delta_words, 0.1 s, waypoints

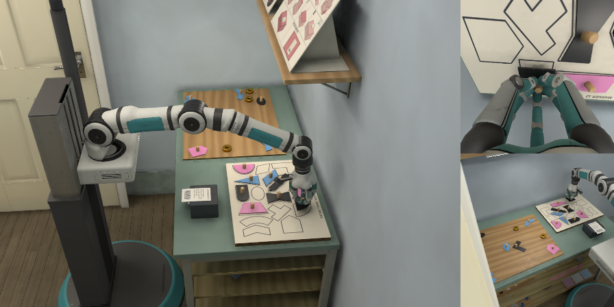R 274 1283 1401, 8 100 0, 71 -6 70, 11, tips 0 -11 147, 13 -4 146, 9 12 147, -8 11 147, -11 -3 147. Base. Camera 1353, 0 60 80, 100 1 0

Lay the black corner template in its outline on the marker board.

R down 12 near 2 tipaway 0 close 11t500512494i486505491m487486489r511487491l516505490 B500500500
